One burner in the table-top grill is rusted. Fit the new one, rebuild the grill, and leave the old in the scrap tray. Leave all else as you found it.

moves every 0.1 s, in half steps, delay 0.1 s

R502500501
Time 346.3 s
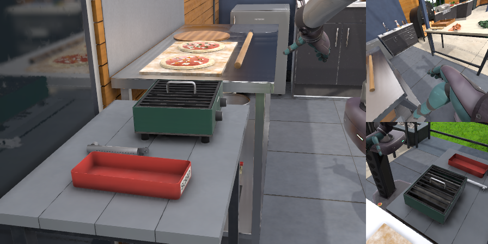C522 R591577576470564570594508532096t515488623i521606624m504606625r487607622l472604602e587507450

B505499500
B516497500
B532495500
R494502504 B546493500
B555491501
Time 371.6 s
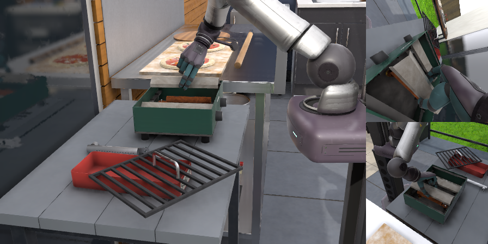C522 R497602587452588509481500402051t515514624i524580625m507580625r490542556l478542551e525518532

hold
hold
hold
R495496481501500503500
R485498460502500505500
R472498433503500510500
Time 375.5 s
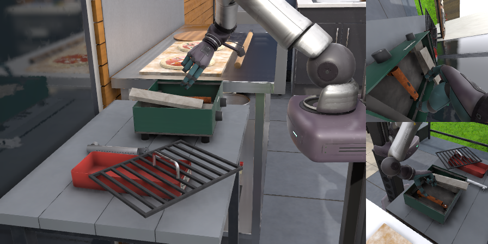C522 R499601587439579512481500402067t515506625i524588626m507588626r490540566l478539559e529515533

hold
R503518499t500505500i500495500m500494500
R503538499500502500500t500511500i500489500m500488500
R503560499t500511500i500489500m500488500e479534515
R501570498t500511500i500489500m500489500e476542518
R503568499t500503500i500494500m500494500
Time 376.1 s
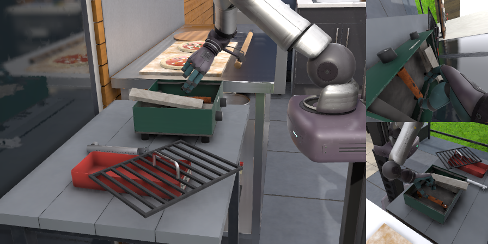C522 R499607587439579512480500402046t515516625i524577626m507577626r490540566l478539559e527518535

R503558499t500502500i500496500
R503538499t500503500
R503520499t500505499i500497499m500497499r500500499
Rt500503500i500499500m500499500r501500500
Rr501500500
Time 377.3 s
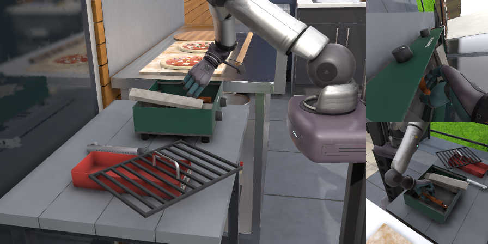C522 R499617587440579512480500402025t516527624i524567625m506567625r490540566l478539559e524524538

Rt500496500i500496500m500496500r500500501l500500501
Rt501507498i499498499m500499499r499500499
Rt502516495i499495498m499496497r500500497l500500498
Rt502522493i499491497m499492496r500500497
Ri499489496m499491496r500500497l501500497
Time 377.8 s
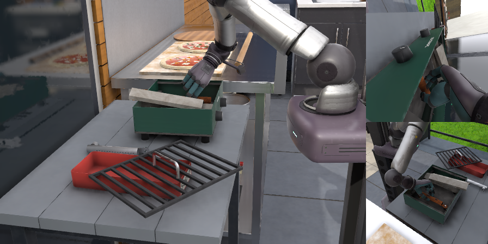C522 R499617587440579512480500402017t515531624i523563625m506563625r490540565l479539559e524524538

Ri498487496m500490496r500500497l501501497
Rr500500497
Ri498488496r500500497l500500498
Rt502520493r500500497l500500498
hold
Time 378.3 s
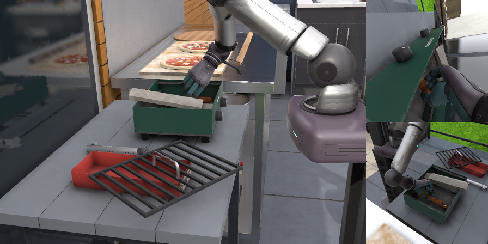C522 R499617587439579512480500402015t515532624i524562625m506562624r490540560l479540554e524524538

Rr500501498l500501498
R501494498
R501488498
R501478498m500491497r499501499l500501499
R503472499
R503466499
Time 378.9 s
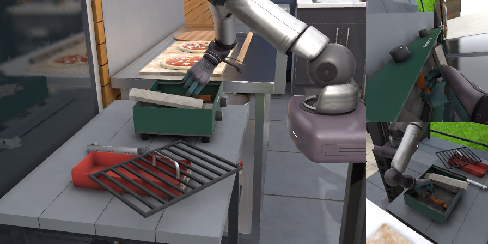C522 R499615587439579512480500402015t515532624i524562625m506562624r490541557l478541552e524523537

R503462499t501520493r500501499l500501499
R503452499
R501442498
R499428497506506500500
R493418497513512501500
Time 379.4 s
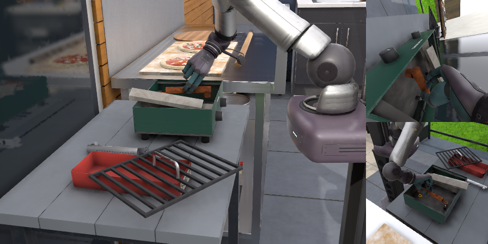C522 R499607587439579512480500402015t515532624i524562625m507562625r490542556l478542551e526519535

R480414497521520502500
R463418496527530502500
R439434498533540504500
R421452499533548509500e512462391
R407472502532556512500
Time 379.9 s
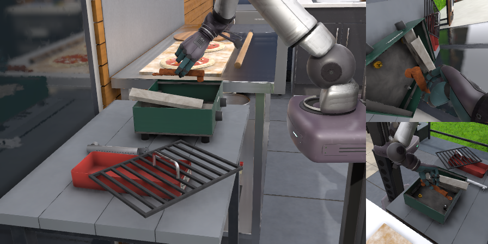C522 R492592588443574535464515408015t515532624i524562625m507562625r490542556l478542551e532508521

R400488504528564517500
R397496505522572519500
R395502504517578524500
R395502506507584526500
R395504506500586528500
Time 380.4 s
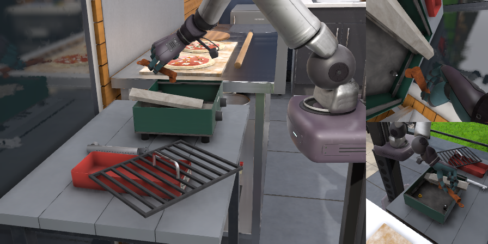C522 R472589590459560568426521437015t515532624i524562625m507562625r490542556l478542551e531506502

R394502508491588529500
R394504508485588528500
R403506507480580524500
R414510505479568522500
R422508506478560519500
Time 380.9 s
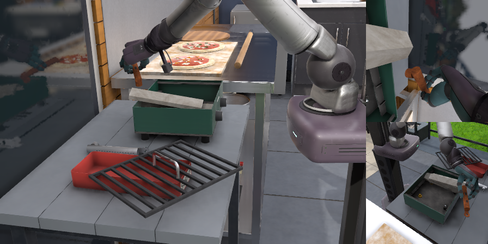C522 R453591592492562578401504487015t515532624i524562625m507562625r490542556l478542551e526511492

R421512506476560518500e508490623
R418520502470564516500e490516620
R425536494468562511500e468546595
R437554486465558508500
R454566480468548505500
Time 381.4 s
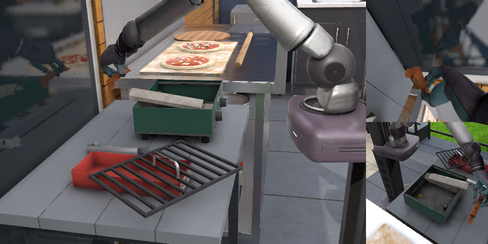C522 R438596592515575564404495528015t515532624i524562625m507562625r490542556l478542551e525512512

R466570476473536503500
R479568477484522502500
R485560477491512501500
R490548481
R493534484
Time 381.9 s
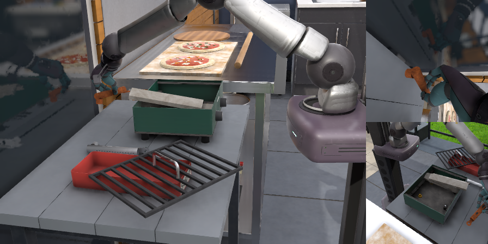C522 R433609587525584549412499548015t515532624i524562625m507562625r490542556l478542551e517523518

hold
Rt503520493r500501499
hold
hold
R502516501503500499500
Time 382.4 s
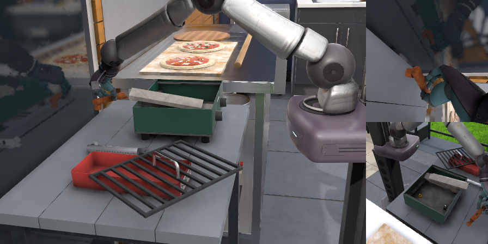C522 R432613586526584548412499548015t516532624i524562625m507562625r490543556l478542551e515526517

R502534501
R501554498503500497500
R501560498505502498500
R501562498506502496500
R502554501
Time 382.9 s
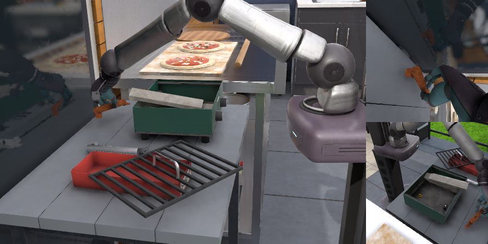C522 R432621586527582550412500548015t516531624i524562625m507561625r490543555l478542551e513530516

R502544501
R503532499
R503518499
hold
R502502501
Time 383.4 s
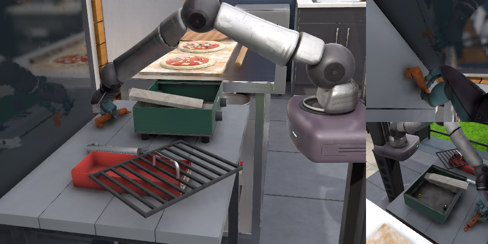C522 R432628586528581551413500549015t516531624i524562625m507561625r490543555l478542551e509536514

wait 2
R502500501t501515495i499492497m499494497
R502496501t500505499i500497499m500498499
R502480501t500499500i500501500m500501500
R503458499500498500500t500497500i500503500m501503500
R503428499501494503500t500496500i500505500m500505500
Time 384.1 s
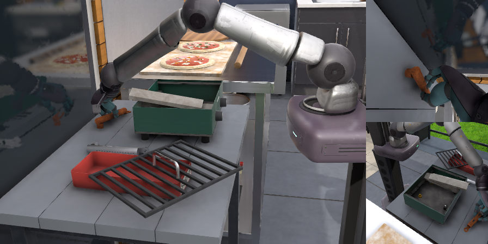C522 R432628586528581551413500549017t515530624i524563625m507562624r490543555l478542551e509536514

R505406498504488506500t500493500i500507500m500507500r500498504l500498503
R505388498507476509500t500495500m500506501r500499503l501497505
R507376494511464515500r500498507l501497505
R512374481512450518500r500499504l501499504
R517380462512440520500l500500504
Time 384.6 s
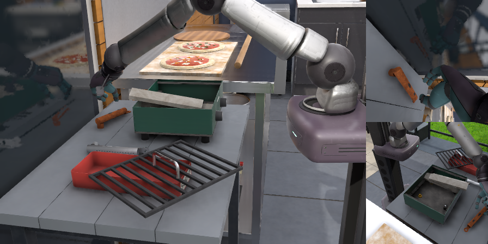C522 R432611586519580556408495539031t515524624i524570625m507570625r490541560l478539555e516524512

R523406430509432516500r500500502
R529434404506424513500r500500502
R532464384503418508500r500500502l501500501e535470398
R533480376499414502500r500500502e536470435
R532490373497412492500r500500502e540464481
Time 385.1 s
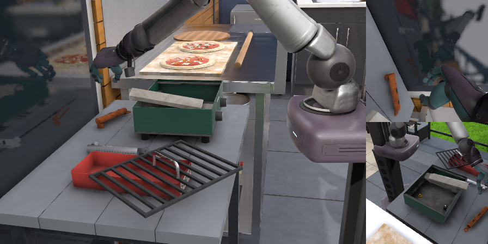C522 R434593573483577562402483494032t515523624i524571625m507570625r490540564l478539559e527510496

R529494374495410485500e542460512
R528498373493412474500e533468519
R525498375493414463500e519482512
R523500374493420452500e503498497
R521502375495428447500
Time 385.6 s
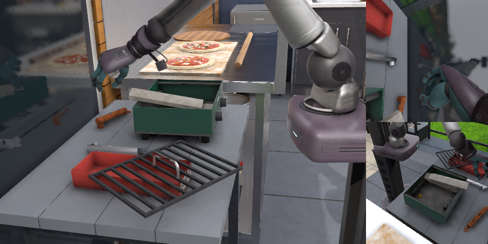C522 R438592547460581542421492440032t515523624i524571625m507570625r490540566l479539559e534503494

R520520383498436439500
R514540396501444436500
R508566424504454435500
R502586449505460438500
R501598475507470443500
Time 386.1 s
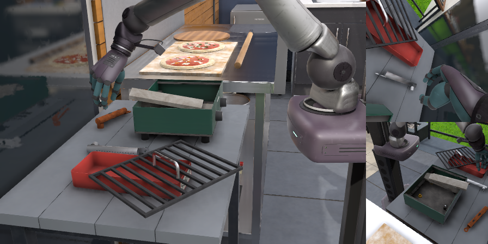C522 R442597524480594527455515412032t515523624i524571625m507570625r490540566l479539559e528509490

R499598491507476449500
R499584497506484464500
R500566500502490477500
R502540501
R502520501501498496500
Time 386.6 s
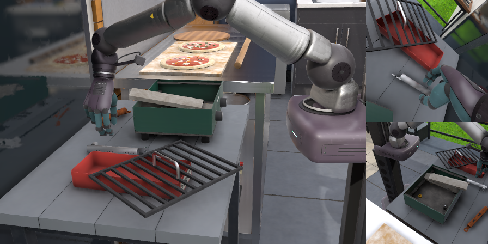C522 R443615521506595530477530408032t515523624i524571625m507570625r490540566l479539559e514527491

hold
hold
hold
hold
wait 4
R504516501
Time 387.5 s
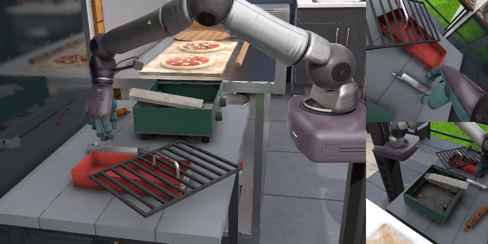C522 R443617521507595531478531408032t515523624i524571625m507570625r490540566l479539559e513529491

R504536501
R504554501498498499500
R502560501
R502556501
R502544501
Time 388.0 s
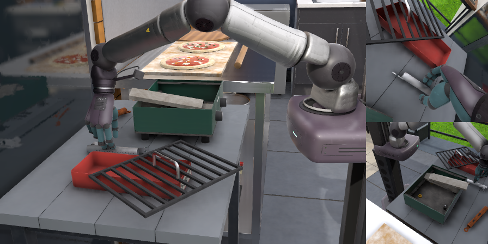C522 R443625521507595530479531407032t515523624i524571625m507570625r490540566l479539559e511532491

R502528501
hold
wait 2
Ri499500500
hold
Rt500511500i500489500m499489500
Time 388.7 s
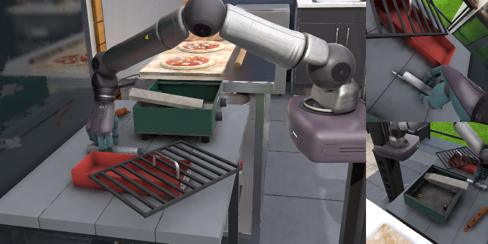C522 R443630521507595530479531407032t515523624i524570625m507570625r490540566l479539559e510535492

Rt500504499i500499500m499497499
Rt501512498i499495499m499494498r500500497l500500498
R502500501t502519494i498491497m500490496
Rt502521493i499489497m500489496r500500497l501500497
Rt501518494m500489496r500500497
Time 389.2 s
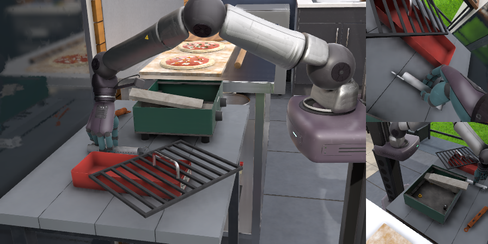C522 R443630521507595530479531407016t516533623i523564625m506564624r490540563l479539558e510535492

Rr500500497l501501498
Rr500500497l500500498
Rt501519493r500500497l500500498
hold
Rr500501497l500501498
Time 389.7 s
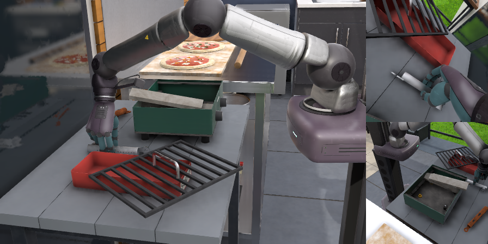C522 R443630521507595530479531407016t516532623i524563625m507563624r491540559l479540554e510535492

hold
hold
R503490503497500501500r499501499l500501498
R503480503492502503500
R496464509487512506500
